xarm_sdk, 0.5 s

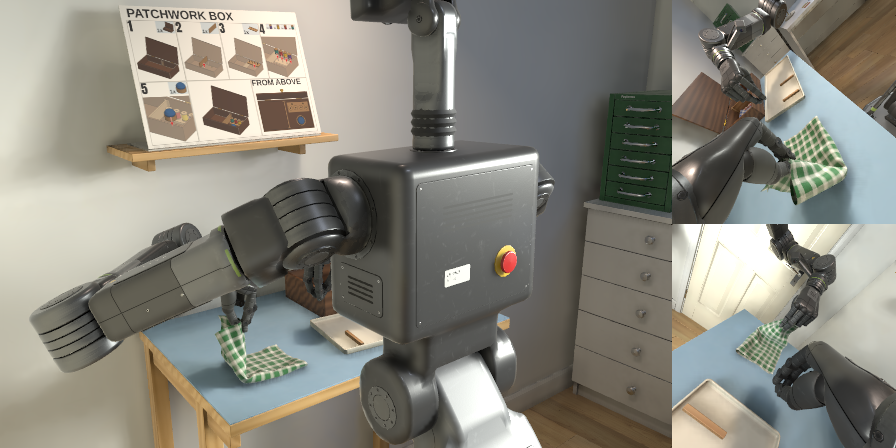R 409 -67 110, 0 25 -97, 0 97 25, 0, tips 15 43 123, 24 51 126, 5 51 125, -10 41 61, -22 40 55. L 382 144 102, 7 -5 -100, -4 100 -6, 0, tips 15 -40 125, 24 -49 125, 9 -51 126, -10 -43 56, -22 -41 51. Base. Camera -631 630 604, 79 -56 -26, -59 -81 -2
right.set_servo_cartesian([409.0, -67.5, 110.3, 165.4, 0.1, -179.9])
right.set_gripper_position(0)
right.move_thumb(15.4, 42.9, 123.3)
right.move_index(24.2, 51.5, 125.5)
right.move_middle(5.3, 50.8, 124.9)
right.move_ring(-10.0, 41.2, 60.8)
right.move_little(-21.6, 40.1, 55.0)
left.set_servo_cartesian([382.5, 143.8, 102.1, -176.8, 3.7, -177.3])
left.set_gripper_position(0)
left.move_thumb(14.8, -39.5, 125.2)
left.move_index(23.6, -49.4, 125.4)
left.move_middle(8.6, -51.1, 126.2)
left.move_ring(-10.0, -43.3, 55.7)
left.move_little(-21.8, -41.4, 50.8)
base.move(0.0, 0.0, 0.0)

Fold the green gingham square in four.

right.set_servo_cartesian([413.0, -124.8, 127.0, 167.2, 0.0, -179.8])
right.set_gripper_position(246)
right.move_thumb(15.4, 24.9, 124.3)
right.move_index(23.6, 68.1, 125.3)
right.move_middle(6.3, 67.8, 125.9)
right.move_ring(-9.9, 41.2, 64.3)
right.move_little(-20.7, 38.9, 59.4)
left.set_servo_cartesian([380.6, 117.6, 95.4, -185.4, 4.4, -177.9])
left.move_thumb(16.7, -60.7, 117.0)
left.move_index(20.6, -39.4, 121.8)
left.move_middle(5.7, -40.2, 120.3)
left.move_ring(-10.1, -43.6, 55.5)
left.move_little(-21.4, -41.4, 50.8)
base.move(0.0, 0.1, 0.0)
